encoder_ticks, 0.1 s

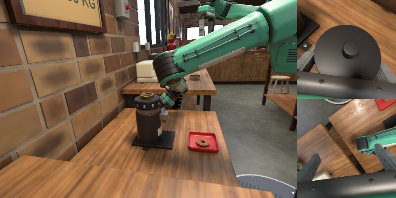R joints 107 17 -79 110 111 -99 96, 424 19 467, 0 0 -100, 0 100 0, 110. L joints 67 26 -105 91 26 -96 -51, 635 210 59, 50 57 -65, 76 -65 1, 103. Torso joints 697. Camera 119 901 429, 59 -74 -32, -79 -61 -6
3267,2239,1145,3299,3310,927,3144,110,2814,2340,852,3081,2348,954,1465,103,697

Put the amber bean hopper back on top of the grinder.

3268,2239,1145,3300,3310,927,3145,110,2818,2342,854,3087,2351,950,1462,97,697
